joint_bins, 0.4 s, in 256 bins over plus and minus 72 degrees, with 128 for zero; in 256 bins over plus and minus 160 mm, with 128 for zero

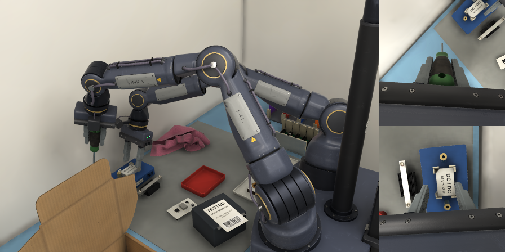R joints -17 79 5 34 -6 66 115, 659 73 81, 3 34 -94, 100 -8 0, 47. L joints -35 51 -70 66 38 68 100, 629 245 275, 29 -3 -96, -78 -58 -22, 32. Torso joints 578. Base. Camera -202 952 939, 49 -70 -52, -83 -55 -5

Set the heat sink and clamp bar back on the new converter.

129 106 132 179 126 97 134 109 128 128 128 128 128 128 128 0 129 128 128 128
